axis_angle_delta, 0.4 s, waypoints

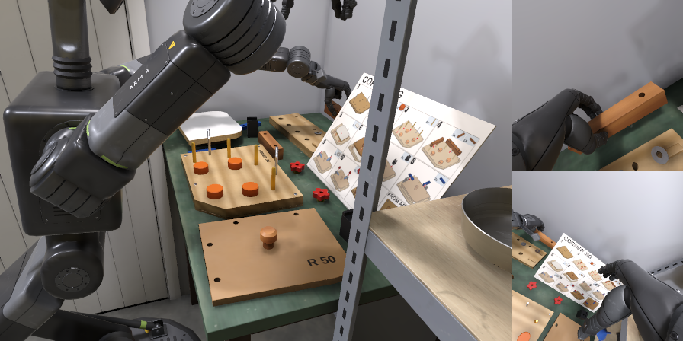R 492 -76 433, 0 0 -100, 100 0 0, 96, tips 15 -12 123, 21 106 124, 4 106 125, -13 107 122, -28 104 102. L 772 248 109, 26 0 -97, -97 -2 -26, 25, tips 15 -26 124, 23 -67 125, 6 -66 125, -10 -41 56, -22 -41 52. Base. Camera 159 -761 492, 27 84 -47, 95 -30 1

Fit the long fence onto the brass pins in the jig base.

right position: 0.0 0.0 0.0; rotation: 0.77 0.63 -0.12 0.1; thumb: 0.0 0.0 0.0
left position: -6.3 -3.6 6.3; rotation: -0.57 0.75 -0.34 0.1; gripper: 1.0; thumb: 0.3 -2.7 -1.0; index: -0.1 1.3 -0.4; middle: -0.1 1.3 -0.5; ring: 0.0 -0.2 -0.1; little: 0.0 -0.1 -0.1
